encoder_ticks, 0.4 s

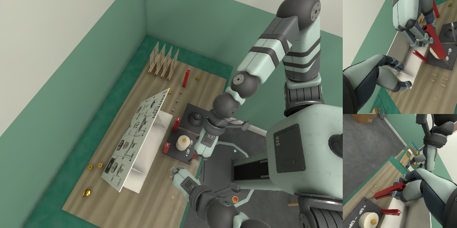R joints 145 18 51 116 13 -19 -49, 398 43 292, -3 2 -100, 31 95 1, 13, tips 12 25 105, 20 50 107, 5 52 105, -8 36 47. L joints 163 29 22 124 14 -13 -42, 455 141 290, 1 0 -100, -78 63 0, 39, tips 13 -14 104, 20 -66 105, 6 -66 105, -8 -34 55. Torso joints 726. Base. Camera 540 168 880, -2 -39 -92, -99 -14 8
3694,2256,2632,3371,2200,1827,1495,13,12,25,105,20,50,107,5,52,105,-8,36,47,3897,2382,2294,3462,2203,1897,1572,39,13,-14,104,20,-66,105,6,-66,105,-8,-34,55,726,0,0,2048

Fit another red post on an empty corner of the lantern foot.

3684,2253,2626,3376,2196,1842,1489,0,16,40,101,19,40,103,5,47,104,-8,36,47,3897,2382,2294,3462,2203,1897,1572,39,13,-14,104,21,-66,105,6,-66,105,-8,-34,55,726,0,0,2048
